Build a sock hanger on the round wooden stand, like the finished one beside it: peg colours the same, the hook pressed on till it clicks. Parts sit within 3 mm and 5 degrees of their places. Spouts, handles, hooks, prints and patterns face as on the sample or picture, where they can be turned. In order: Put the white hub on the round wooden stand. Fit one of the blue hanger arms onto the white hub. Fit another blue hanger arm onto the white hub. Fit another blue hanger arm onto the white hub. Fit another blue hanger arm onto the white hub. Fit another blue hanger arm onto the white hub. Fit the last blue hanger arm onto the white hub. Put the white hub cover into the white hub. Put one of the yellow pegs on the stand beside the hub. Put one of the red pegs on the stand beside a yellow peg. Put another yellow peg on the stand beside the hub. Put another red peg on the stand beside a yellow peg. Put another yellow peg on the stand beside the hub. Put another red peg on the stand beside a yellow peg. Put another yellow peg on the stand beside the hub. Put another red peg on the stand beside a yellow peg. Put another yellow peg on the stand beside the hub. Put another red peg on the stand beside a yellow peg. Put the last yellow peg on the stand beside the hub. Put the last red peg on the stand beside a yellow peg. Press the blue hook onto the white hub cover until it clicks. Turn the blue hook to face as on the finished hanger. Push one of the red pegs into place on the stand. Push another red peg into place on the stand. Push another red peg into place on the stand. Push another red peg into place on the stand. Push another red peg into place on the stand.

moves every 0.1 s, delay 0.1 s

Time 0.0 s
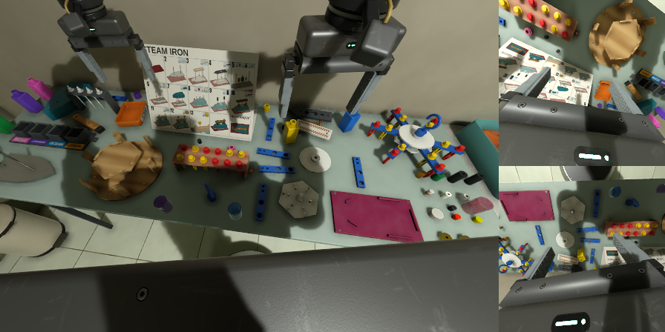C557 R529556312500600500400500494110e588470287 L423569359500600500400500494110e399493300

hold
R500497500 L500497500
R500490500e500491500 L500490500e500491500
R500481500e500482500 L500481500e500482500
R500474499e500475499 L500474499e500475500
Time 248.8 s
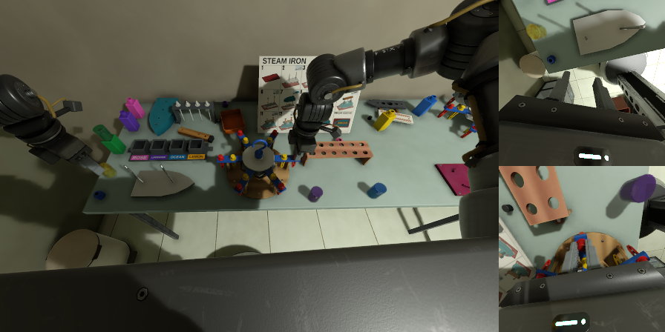C557 R541635345501600500502500400014e591534331 L393607316500600500590500457044e353522274

hold
hold
R501500500500501500516
hold
hold
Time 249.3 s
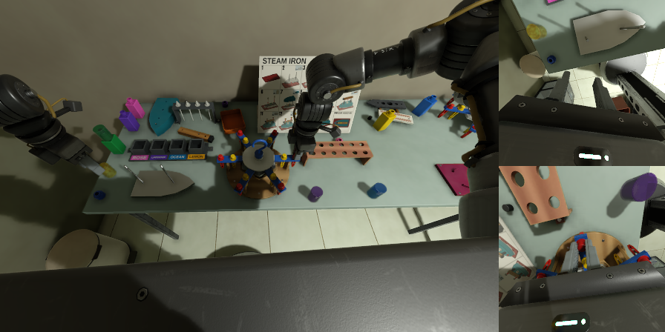C557 R541635345501600500502500400030e591534331 L393607316500600500590500457044e353522274

hold
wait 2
R499491500
R498483503
R492479513
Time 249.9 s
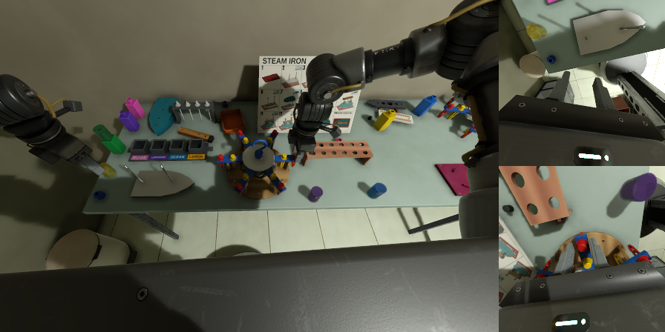C557 R541633345501600500501500400030e591532331 L393607316500600500590500457044e353522274

R485482524
R476488540500499501500e468494507
R470494550e458498509
R468499553
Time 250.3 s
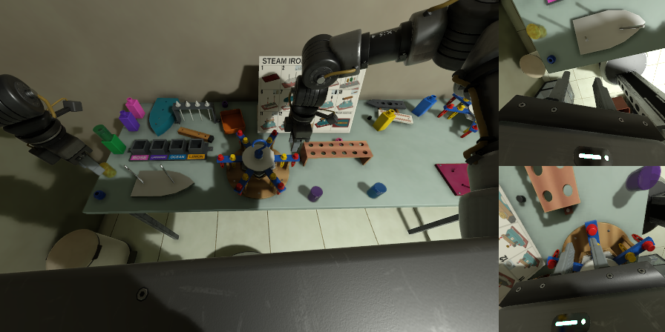C557 R535627356500600500502500400030e581529333 L393607316500600500590501457044e352522274

R471502547
R479505535
R487508522
R495506510
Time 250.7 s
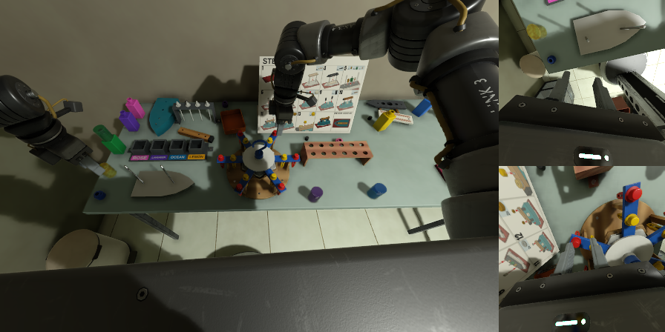C557 R525628373500600499502499400030e567533335 L393607316500600500590500457044e353522274

hold
hold
R500500500
hold
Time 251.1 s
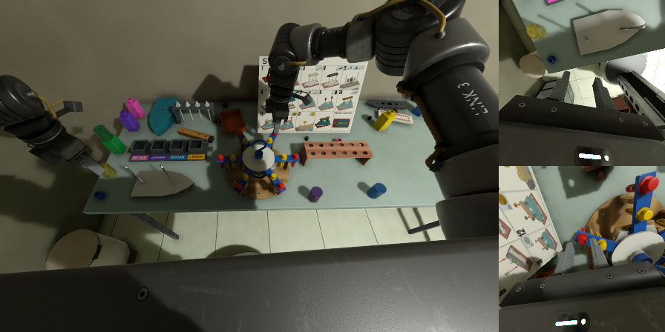C557 R524629374500600500502500400030e565534335 L393607316500600500590500457044e353522274

hold
hold
R500507499500501500500
R501513499
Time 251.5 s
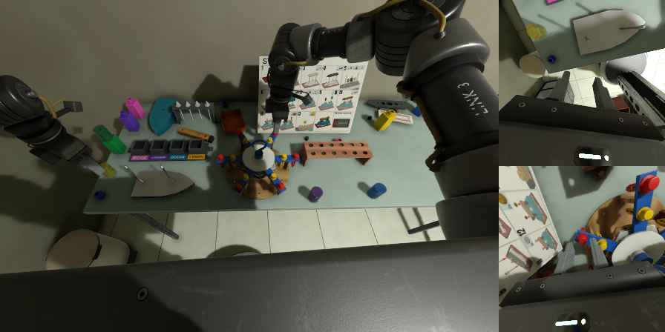C557 R524630374500600500502500400030e565535335 L393607316500600500590500457044e353522274

R501516499
R500512500
R500508499
hold
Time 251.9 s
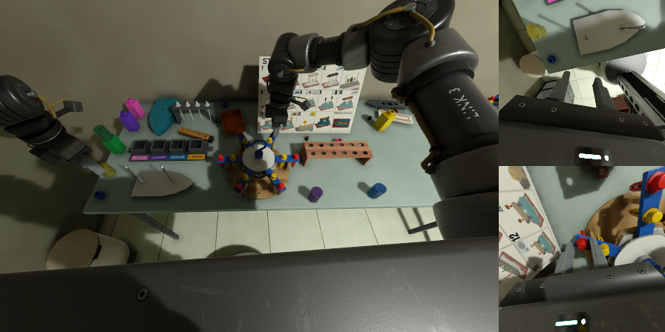C557 R524635374500600500502500400030e565538336 L393607316500600500590500457044e353522274

hold
hold
R500499500500500500478
hold
hold
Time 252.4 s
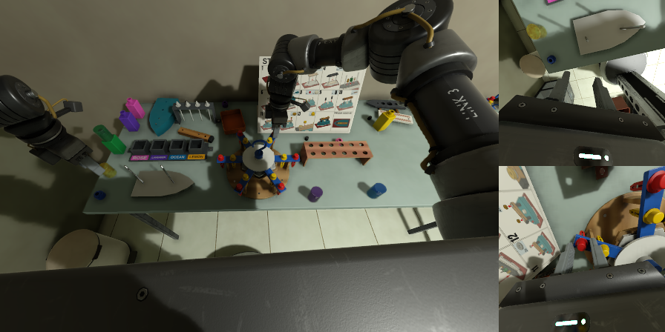C557 R524635374500600500501500400015e565538336 L393607316500600500590500457044e353522274

R500500500
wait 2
R500500501
R499500502
hold
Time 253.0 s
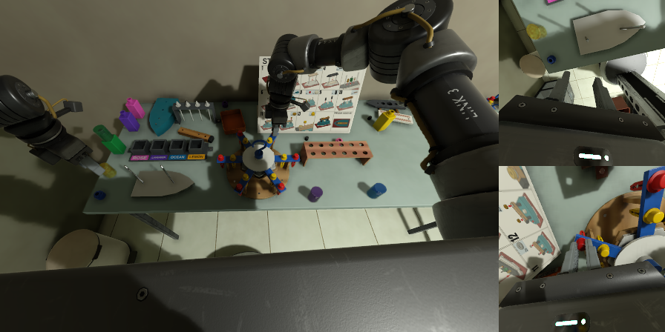C557 R524635374500600500501500400015e565538336 L393607316500600500590500457044e353522274

hold
hold
R501500500500500500515
hold
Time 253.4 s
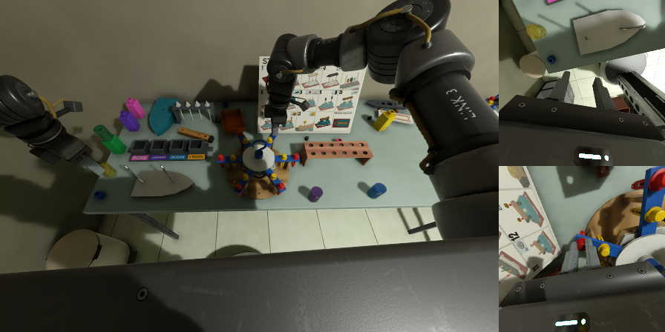C557 R524635375500600500502500400015e565538336 L393607316500600500590500457044e353522274

hold
hold
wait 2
R500491499
R503483498
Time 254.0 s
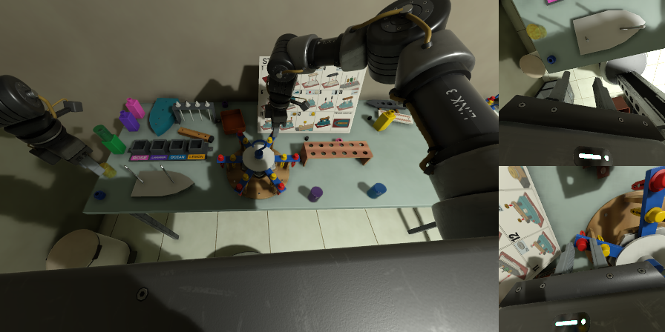C557 R524635375500600500501500400030e565538336 L393607316500600500590500457044e353522274

R511474492
R523472485e531473493
R536472476
R546474470
